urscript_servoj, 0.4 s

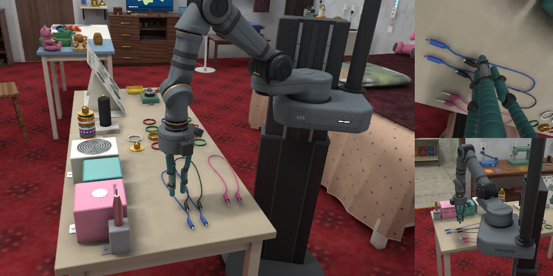R joints 60 -10 45 121 -4 16 -63, 343 -376 60, 0 1 -100, 15 -99 -1, 24. Torso joints 799. Base. Camera 1216 -186 652, -90 -11 -43, -14 99 5
servoj([1.0423, -0.1735, 0.7873, 2.1203, -0.0638, 0.2762, -1.0957])
rq_move(207)
set_torso([0.799])
set_base([0.000, 0.000, 0.0000])

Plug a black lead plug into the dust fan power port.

servoj([1.0381, -0.1717, 0.7991, 2.1289, -0.0641, 0.2429, -1.0769])
set_base([0.000, 0.000, 0.0001])
